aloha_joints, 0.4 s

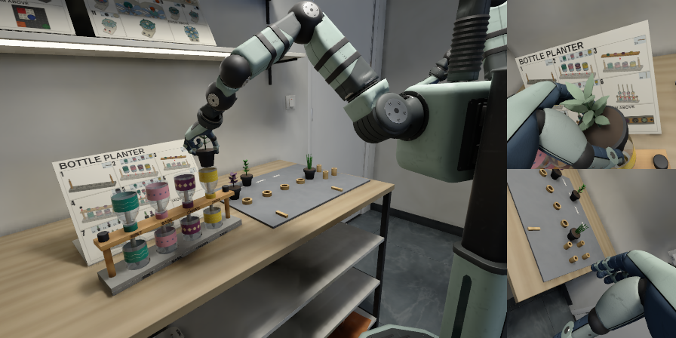R joints 170 -9 -46 121 -69 -34 -42, 389 -235 1133, 1 0 -100, 64 76 1, 81, tips 13 -10 103, 18 89 104, 3 90 105, -11 90 102. L joints 155 25 -90 105 -58 -4 17, 298 624 1065, 39 -22 -89, -48 -88 0, 53, tips 13 -5 104, 20 -70 105, 6 -70 105, -9 -36 47. Torso joints 711. Base. Camera -463 679 1218, 93 -24 -28, -27 -96 -5
[2.706, 0.434, -1.576, 1.836, -1.018, -0.073, 0.296, 0.65, 0.013, -0.005, 0.104, 0.020, -0.070, 0.105, 0.006, -0.070, 0.105, -0.009, -0.036, 0.047, 2.958, -0.148, -0.795, 2.111, -1.199, -0.591, -0.729, 1.00, 0.013, -0.010, 0.103, 0.018, 0.089, 0.104, 0.003, 0.090, 0.105, -0.011, 0.090, 0.102, 0.711, 0.000, 0.000, 0.000]

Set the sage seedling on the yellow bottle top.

[2.696, 0.450, -1.563, 1.843, -1.012, -0.051, 0.282, 0.47, 0.012, -0.017, 0.104, 0.019, -0.063, 0.105, 0.006, -0.065, 0.104, -0.009, -0.036, 0.046, 2.958, -0.148, -0.796, 2.111, -1.199, -0.591, -0.729, 1.00, 0.013, -0.010, 0.103, 0.018, 0.089, 0.104, 0.003, 0.090, 0.105, -0.011, 0.090, 0.102, 0.711, 0.000, 0.000, 0.000]
